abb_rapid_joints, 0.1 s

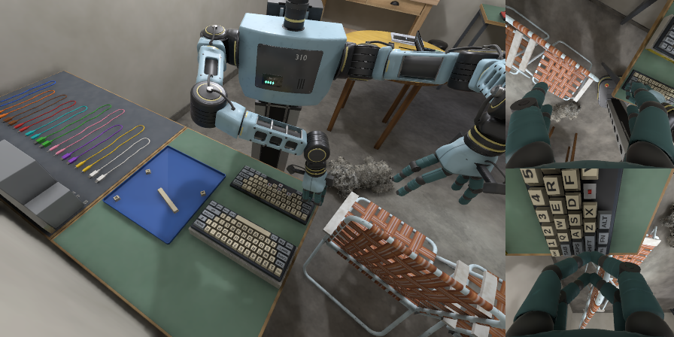R joints 83 -2 -100 84 -102 65 112, 406 154 58, 10 24 -97, -92 38 0, 0, tips 18 -4 130, 19 6 130, -19 5 131, -19 -5 131. L joints 120 58 -103 86 -75 103 -62, 497 341 298, 0 0 -100, 0 -100 0, 112, tips 19 66 131, 19 -66 131, -19 -66 131, -19 66 131. Torso joints 700. Base. Camera 834 -35 688, -64 -4 -77, -13 99 6
T_ROB_R: MoveAbsJ [83.3,-2.3,-100.4,84.1,-101.5,65.3,111.7], vmax, fine, tool0;
T_ROB_R: g_MoveTo 0.0;
T_ROB_R: Set_thumb [18.4,-3.9,129.6];
T_ROB_R: Set_index [18.6,6.4,130.4];
T_ROB_R: Set_middle [-18.6,5.3,130.6];
T_ROB_R: Set_ring [-18.6,-4.9,130.9];
T_ROB_L: MoveAbsJ [119.5,57.8,-103.3,86.0,-75.3,102.8,-62.0], vmax, fine, tool0;
T_ROB_L: g_MoveTo 111.7;
T_ROB_L: Set_thumb [18.6,66.1,131.0];
T_ROB_L: Set_index [18.6,-66.1,131.0];
T_ROB_L: Set_middle [-18.6,-66.1,131.0];
T_ROB_L: Set_ring [-18.6,66.1,131.0];
Set_torso [699.6];
Set_base [0.0,0.0,0.0];

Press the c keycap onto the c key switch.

T_ROB_R: MoveAbsJ [83.5,-1.4,-100.2,85.1,-101.2,65.3,110.7], vmax, fine, tool0;
T_ROB_R: Set_thumb [18.4,8.1,123.1];
T_ROB_R: Set_index [18.6,-15.4,117.8];
T_ROB_R: Set_middle [-18.6,-16.8,117.3];
T_ROB_R: Set_ring [-18.6,16.6,117.9];
T_ROB_L: MoveAbsJ [119.6,57.9,-103.3,86.1,-75.3,102.9,-61.9], vmax, fine, tool0;
